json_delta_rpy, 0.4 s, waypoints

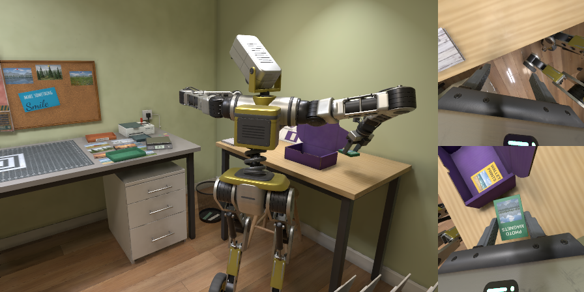R 295 -386 114, 36 31 -88, 66 -75 1, 55. L 380 210 142, 0 -17 -98, -91 -42 7, 84. Base. Camera -1172 -281 531, 89 36 -29, 38 -93 1

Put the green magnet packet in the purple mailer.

{"right": {"position": {"x": 20.0, "y": 93.6, "z": -0.7}, "rotation": {"roll": 0.2, "pitch": 0.3, "yaw": 11.6}, "grip": 0.46}, "left": {"position": {"x": 0.1, "y": 0.1, "z": 0.1}}}
